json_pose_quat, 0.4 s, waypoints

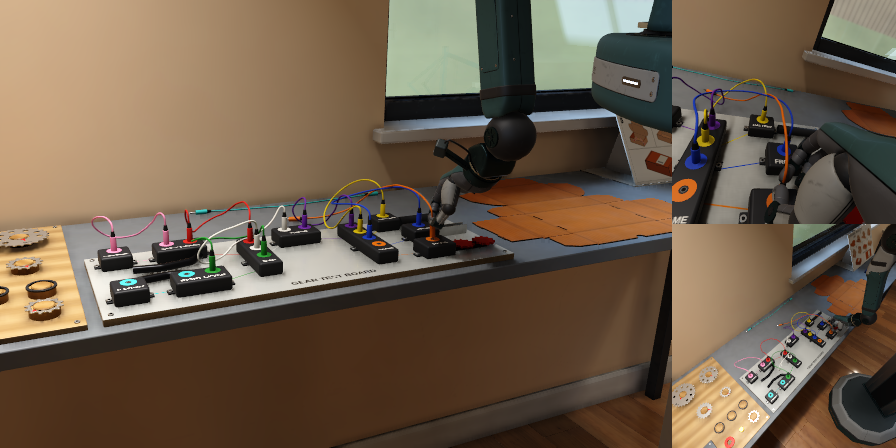R 305 -354 59, 41 2 -91, 3 -100 0, 0, tips 18 36 107, 19 56 108, 6 44 74. Base. Camera 386 794 426, 7 -95 -31, -100 -8 2
{"arm": {"position": [0.305, -0.354, 0.059], "rotation": [0.005, -0.978, -0.016, -0.208], "gripper": 0.000, "thumb": [0.018, 0.036, 0.107], "index": [0.019, 0.056, 0.108], "middle": [0.006, 0.044, 0.074]}, "base": [0.000, 0.000, 0.000]}

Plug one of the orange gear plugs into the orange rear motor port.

{"arm": {"position": [0.305, -0.355, 0.059], "rotation": [0.003, -0.977, -0.013, -0.211], "thumb": [0.020, 0.051, 0.095], "index": [0.022, 0.040, 0.096], "middle": [0.006, 0.044, 0.071]}, "base": [-0.001, 0.000, 0.001]}
